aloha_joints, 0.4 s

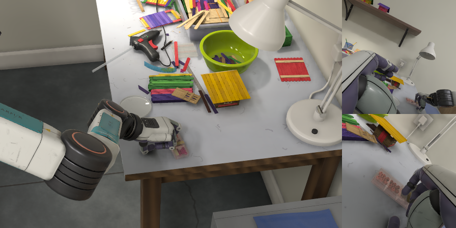R joints 42 56 -75 88 3 -56 101, 548 -397 7, 20 -12 -97, 81 -53 23, 20, tips 17 21 105, 17 76 104, 6 36 87, -9 32 78, -18 32 71. L joints 16 60 -48 116 -6 19 118, 393 64 221, -12 -96 -25, -92 20 -33, 93, tips 15 10 122, 21 -103 119, 4 -105 123, -13 -106 119, -28 -102 98. Torso joints 434. Camera -282 -944 1097, 60 38 -70, 57 -82 4
[0.280, 1.039, -0.839, 2.020, -0.103, 0.338, 2.063, 1.00, 0.015, 0.010, 0.122, 0.021, -0.103, 0.119, 0.004, -0.105, 0.123, -0.013, -0.106, 0.119, -0.028, -0.102, 0.098, 0.735, 0.981, -1.309, 1.537, 0.050, -0.983, 1.761, 0.22, 0.017, 0.021, 0.105, 0.017, 0.076, 0.104, 0.006, 0.036, 0.087, -0.009, 0.032, 0.078, -0.018, 0.032, 0.071, 0.434]

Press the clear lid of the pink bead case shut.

[0.279, 1.040, -0.838, 2.021, -0.101, 0.338, 2.062, 1.00, 0.015, 0.010, 0.122, 0.021, -0.103, 0.119, 0.004, -0.105, 0.123, -0.013, -0.106, 0.119, -0.028, -0.102, 0.098, 0.744, 1.023, -1.288, 1.608, 0.046, -1.024, 1.745, 0.27, 0.016, 0.018, 0.106, 0.016, 0.079, 0.106, 0.006, 0.036, 0.087, -0.009, 0.031, 0.077, -0.018, 0.032, 0.071, 0.433]
